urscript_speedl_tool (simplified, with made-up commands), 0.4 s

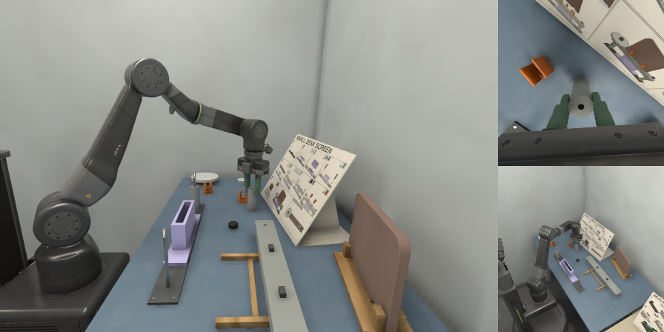R 21 330 897, 0 100 0, 80 0 -60, 32. Base. Camera 405, 1 25 97, 100 -3 0

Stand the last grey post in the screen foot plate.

speedl(in_tool([-0.084, 0.019, -0.097, 0.00, -0.01, 0.01]), a=5)
rq_move(255)
set_base([0.000, 0.000, 0.000])
